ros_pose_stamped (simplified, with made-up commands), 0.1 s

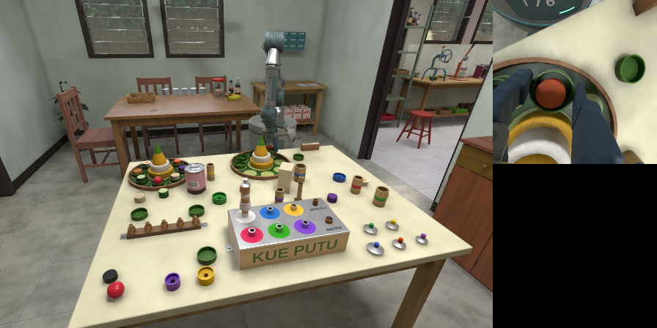R 333 -3 60, -17 21 -96, 50 86 10, 67. Base. Camera 1794 -158 694, -89 -1 -45, -2 100 1
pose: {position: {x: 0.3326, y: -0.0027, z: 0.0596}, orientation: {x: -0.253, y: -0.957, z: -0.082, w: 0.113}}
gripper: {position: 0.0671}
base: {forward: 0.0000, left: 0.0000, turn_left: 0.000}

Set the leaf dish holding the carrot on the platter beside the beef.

pose: {position: {x: 0.3326, y: -0.0023, z: 0.0572}, orientation: {x: -0.253, y: -0.957, z: -0.082, w: 0.113}}
gripper: {position: 0.0652}
base: {forward: 0.0001, left: -0.0002, turn_left: 0.000}
